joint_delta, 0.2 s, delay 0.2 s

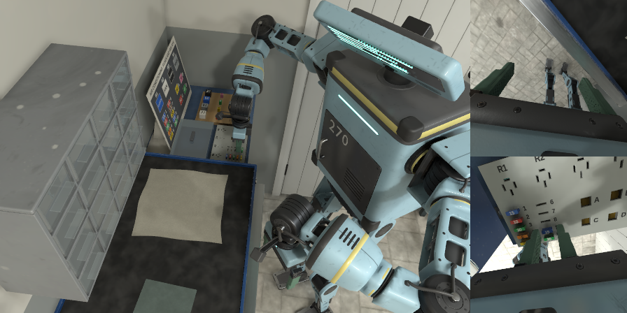R joints 65 83 -97 128 62 -63 82, 245 -383 45, -1 0 -100, -50 -87 0, 28. L joints 94 46 -84 110 90 -94 64, 415 208 251, 0 0 -100, 0 -100 0, 110. Torso joints 520. Base. Camera 727 544 1098, -31 -61 -73, -91 41 5

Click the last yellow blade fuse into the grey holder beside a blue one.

R493603514480559541369503 L500500500499500500499500 B500500500
